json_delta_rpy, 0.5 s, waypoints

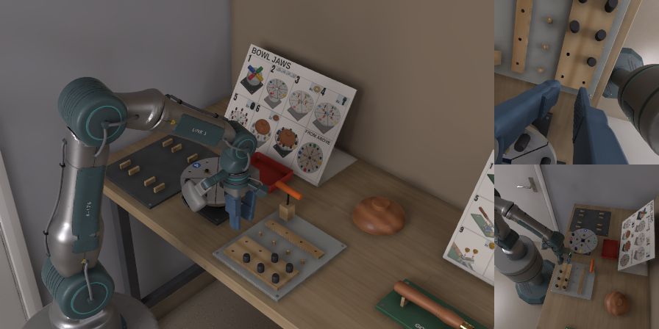R 297 -325 96, 1 1 -100, -75 66 0, 25. Base. Camera -977 -443 1202, 81 6 -59, 6 -100 -1

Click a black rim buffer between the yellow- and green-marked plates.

{"arm": {"position": {"x": -52.9, "y": -19.6, "z": -43.9}, "rotation": {"roll": -0.8, "pitch": 0.7, "yaw": 0.0}}, "base": {"forward": 0.2, "left": 0.0, "turn_left": 0.0}}
